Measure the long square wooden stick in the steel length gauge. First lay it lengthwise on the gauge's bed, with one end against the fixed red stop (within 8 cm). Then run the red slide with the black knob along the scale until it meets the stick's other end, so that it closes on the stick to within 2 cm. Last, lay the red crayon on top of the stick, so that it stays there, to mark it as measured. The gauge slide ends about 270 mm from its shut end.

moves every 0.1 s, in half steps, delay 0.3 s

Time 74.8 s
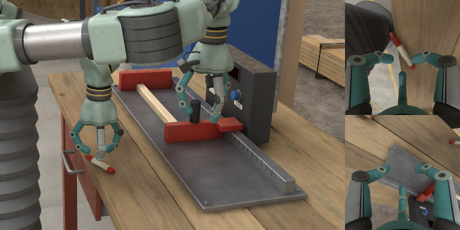C521 R524609537500600500467500594060t500462647i533519646m467519646e493554474 L462654572499600500573500569042t500529632i525486633m475486632e447600640

L497500500t500495500i497502500m502501501
L497512500t500493500i496502500m504502501
L497528500i495502500e497510500
L497538500t500497500i495502500m505503500e496510501
L497542500t500498500i496503500m505503500e496510501
L499534501t500498500i496503500m505503500
L499528501t500497500i496503500m505503500
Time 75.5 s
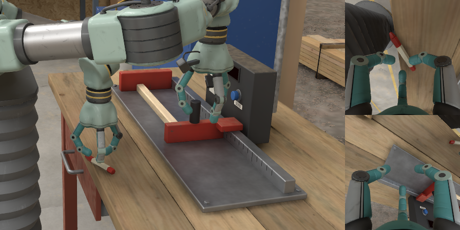C521 R524609537500600500467500594060t500462647i533519646m467519646e493554474 L462657572499600500573500569031t500523632i520488633m479488633e447601639

L499518501t500497500i495502500m505503500
Lt500496500i495502500m505503500
Lt500501500i495503500m505503500
Li496503499m505503499
Li495504499m505504499
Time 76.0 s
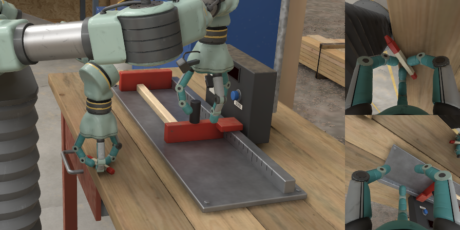C521 R524609537500600500467500594060t500462647i533519646m467519646e493554474 L462663572499600500573500569018t500519632i514491633m486492633e446603639

Li495503499m505504499
Li496503500m500501499
Li496503500
L496498501i496503500
Lt500496498i497503497m504503498
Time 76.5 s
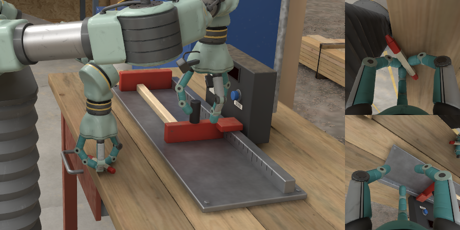C521 R524609537500600500467500594060t500462647i533519646m467519646e493554474 L462663572499600500573500569011t500521633i508495633m492495633e446603639

Lt500489494i489507490m513508491
Lt500483489i483511481m519511483
Lt500482488i481512480m519511482
Lt500482489i481512481m519511483
Li482512482
